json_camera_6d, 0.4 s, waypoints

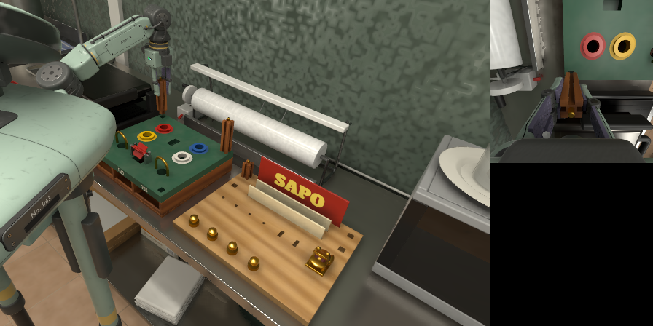R -306 -271 1163, -11 80 59, -61 41 -68, 27. Base. Camera 704, 11 -80 -59
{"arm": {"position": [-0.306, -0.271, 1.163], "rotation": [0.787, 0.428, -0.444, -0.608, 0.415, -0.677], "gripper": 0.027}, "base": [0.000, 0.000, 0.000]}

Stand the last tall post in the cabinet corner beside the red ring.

{"arm": {"position": [-0.307, -0.265, 1.168], "rotation": [0.784, 0.431, -0.447, -0.612, 0.416, -0.672], "gripper": 0.017}, "base": [0.000, 0.000, 0.000]}
